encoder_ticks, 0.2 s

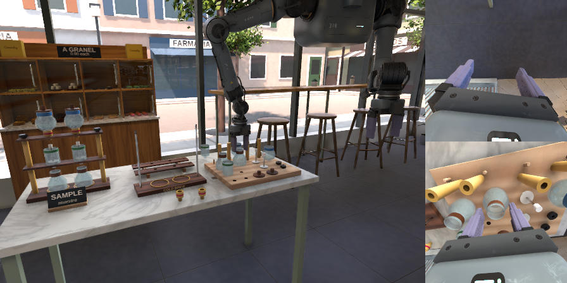R joints -11 77 -92 103 15 -25 71, -40 -439 831, 0 0 -100, -23 97 0, 56. L joints 9 -7 -40 89 -1 -101 41, 389 -50 976, 0 0 -100, 0 100 0, 94. Torso joints 632. Base. Camera 1110 -818 1181, -95 20 -25, 21 98 -2
1924,2926,996,3223,2217,1759,2854,56,2146,1965,1597,3065,2041,903,2512,94,632,0,0,2048

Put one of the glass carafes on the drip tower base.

1925,2908,998,3198,2213,1764,2852,32,2146,1964,1597,3064,2041,903,2512,94,632,0,0,2048
